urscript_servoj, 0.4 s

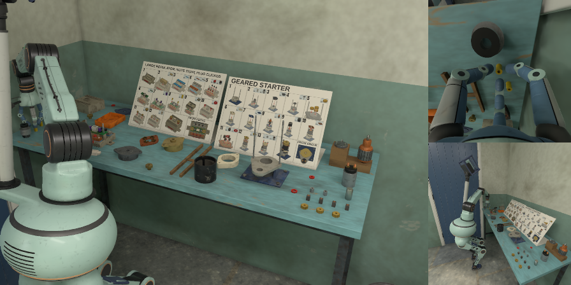R joints -58 51 58 -10 66 6, 321 555 38, 0 -1 -100, 55 83 -1, 26, tips 0 -21 146, 18 10 147, -18 10 147. Torso joints 181. Base. Camera -875 -868 783, 81 38 -44, 43 -90 1
servoj([-1.0203, 0.8863, 1.0203, -0.1775, 1.1479, 0.1011])
rq_move(209)
set_thumb([0.000, -0.021, 0.146])
set_index([0.018, 0.010, 0.147])
set_middle([-0.018, 0.010, 0.147])
set_torso([0.181])
set_base([0.000, 0.000, 0.0000])

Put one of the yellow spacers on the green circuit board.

servoj([-1.0130, 0.9015, 1.0324, -0.1795, 1.1189, 0.0993])
set_thumb([0.000, -0.020, 0.147])
set_base([0.000, 0.000, -0.0001])
